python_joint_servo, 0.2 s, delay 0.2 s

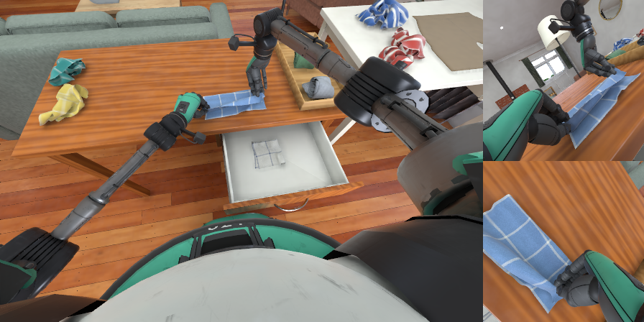R joints 74 20 -64 50 61 -83 12, 603 -167 816, -51 -12 -85, 83 20 -52, 0, tips 14 42 124, 23 49 125, 4 50 126, -13 47 122, -27 49 109. L joints 24 33 -44 102 -2 -20 45, 558 36 812, 50 -36 -79, -73 33 -60, 0, tips 15 -43 124, 23 -52 126, 4 -47 125, -13 -47 122, -28 -49 109. Torso joints 244. Base. Head -10 58. Camera 119 -12 1273, 41 -9 -91, -17 -98 2
right.servo_j([1.285, 0.349, -1.119, 0.875, 1.067, -1.448, 0.207])
right.gripper.move(0.000)
right.move_thumb(0.014, 0.042, 0.124)
right.move_index(0.023, 0.049, 0.125)
right.move_middle(0.004, 0.050, 0.126)
right.move_ring(-0.013, 0.047, 0.122)
right.move_little(-0.027, 0.049, 0.109)
left.servo_j([0.415, 0.575, -0.764, 1.774, -0.035, -0.357, 0.778])
left.gripper.move(0.000)
left.move_thumb(0.015, -0.043, 0.124)
left.move_index(0.023, -0.052, 0.126)
left.move_middle(0.004, -0.047, 0.125)
left.move_ring(-0.013, -0.047, 0.122)
left.move_little(-0.028, -0.049, 0.109)
torso.move(0.244)
base.move(0.000, 0.000, 0.000)
head.move(-0.176, 1.013)

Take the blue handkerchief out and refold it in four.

right.servo_j([1.250, 0.400, -1.111, 0.970, 1.029, -1.362, 0.241])
right.move_thumb(0.017, 0.059, 0.117)
right.move_index(0.020, 0.037, 0.120)
right.move_middle(0.005, 0.043, 0.122)
right.move_ring(-0.013, 0.048, 0.122)
left.servo_j([0.394, 0.562, -0.751, 1.754, -0.059, -0.328, 0.777])
left.move_thumb(0.017, -0.060, 0.117)
left.move_index(0.020, -0.039, 0.121)
left.move_middle(0.004, -0.041, 0.123)
left.move_ring(-0.013, -0.048, 0.122)
